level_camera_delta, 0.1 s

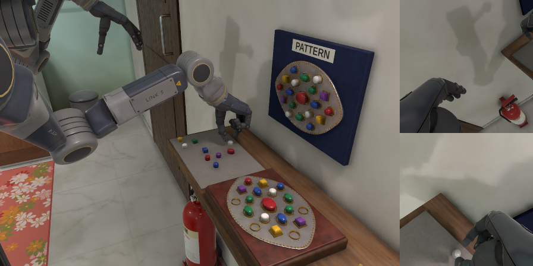R 70 391 719, 0 100 0, 85 0 52, 10, tips 15 29 125, 15 64 125, 6 44 75, -10 40 66, -21 39 60. L -250 192 924, 0 100 0, -93 0 -37, 96, tips 15 12 123, 21 -106 124, 4 -106 125, -13 -107 122, -28 -104 102. Base. Camera 424, -2 47 88, 100 4 0

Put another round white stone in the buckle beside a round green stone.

R500503500500500500500t500501500i500501501m500500499r500500500l500500500 L500500500
